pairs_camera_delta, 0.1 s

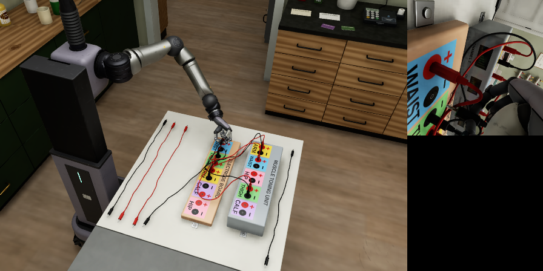R 78 36 1560, -26 95 -19, 95 22 -23, 1, tips 14 29 90, 17 47 91, 6 38 52, -8 37 47. Base. Camera 1185, 1 -72 -69

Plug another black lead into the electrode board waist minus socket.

position x=+2 y=+14 z=+7 rotation rx=+1.3 ry=+0.8 rz=-0.5 grip=-1 thumb thumb_x=+2 thumb_y=+13 thumb_z=-7 index index_x=+1 index_y=-12 index_z=-7 middle middle_x=+0 middle_y=+0 middle_z=+0 ring ring_x=+0 ring_y=+0 ring_z=+0 | base forward=+0 left=+0 turn_left=+0.0
